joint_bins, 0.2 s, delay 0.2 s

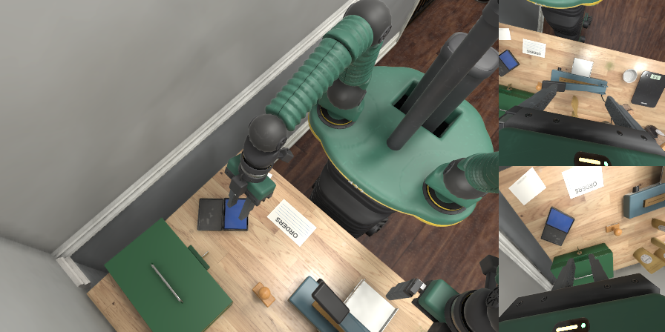R joints -12 7 -9 99 2 53 7, 536 -167 270, 36 3 -93, 8 100 6, 32. L joints 7 18 0 57 0 106 -7, 476 249 397, 0 0 -100, 0 100 0, 110. Torso joints 756. Base. Camera 700 28 1086, -30 -28 -91, -70 72 0

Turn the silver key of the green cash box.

131 140 130 160 130 58 123 76 128 128 128 128 128 128 128 255 128 128 128 128
